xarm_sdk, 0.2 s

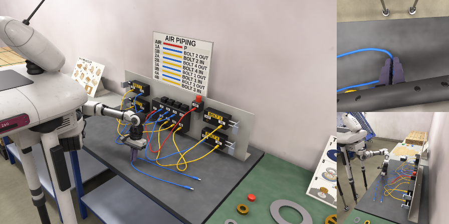R 544 -50 879, -21 -4 -98, -18 98 0, 5. Base. Camera -150 -853 1705, 69 57 -46, 65 -76 4
arm.set_servo_cartesian([543.6, -50.4, 878.5, -179.8, -12.4, -169.7])
arm.set_gripper_position(36)
base.move(0.0, 0.0, 0.0)

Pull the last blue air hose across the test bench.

arm.set_servo_cartesian([543.1, -46.6, 866.3, -179.9, -12.3, -169.7])
arm.set_gripper_position(175)
